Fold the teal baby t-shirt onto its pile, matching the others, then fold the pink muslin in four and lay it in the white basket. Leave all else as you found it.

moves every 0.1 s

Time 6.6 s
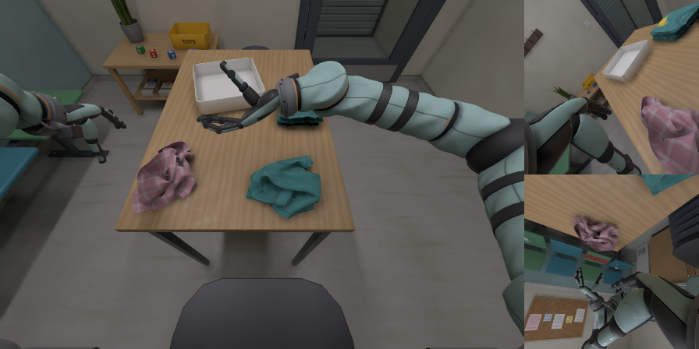C558 R478557328411460523455571446081t513490603i518589604m503590605e593558297 L417582324500600500500500400081t513510603i518411604m503410605e367559248 E500548

R524506553415526531500e501559482
R531524552413523532500e500558478
R533543546413520532500e498555475
R531555535417517531500
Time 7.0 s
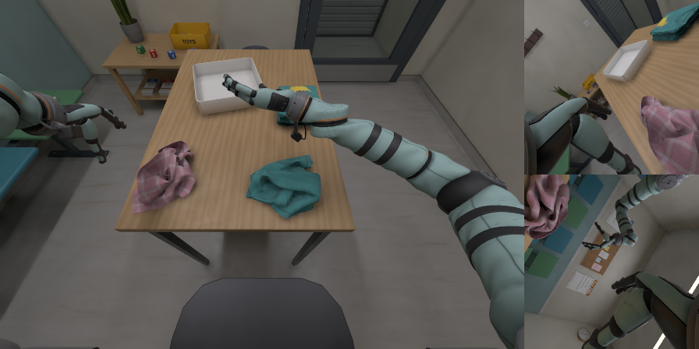C558 R490568353442504582425457449081t513490603i518589604m503590605e594581289 L417582324500600500500500400081t513510603i518411604m503410605e367559248 E500548

R525560523425516525500
R517558511435514516500e494525485
R510550502447510505500e493514493
R505540495458504494500e495500503
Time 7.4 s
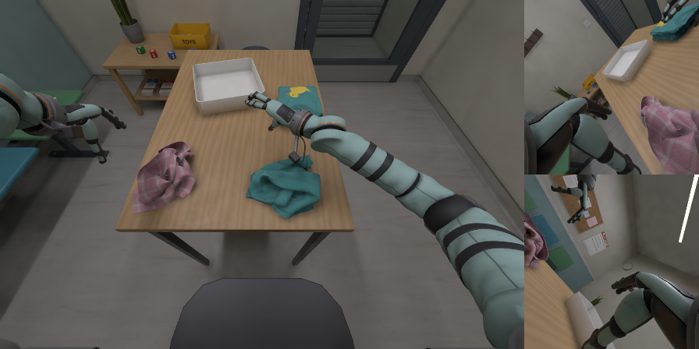C558 R498595359450565557439426529081t513490603i518589604m503590605e592592283 L417582324500600500500500400081t513510603i518411604m503410605e367559248 E500548

R504527490469498486500e497488512
R506514486477492480500e498480516
R508504483484487478500e498474518
R509495481488482478500e498471519
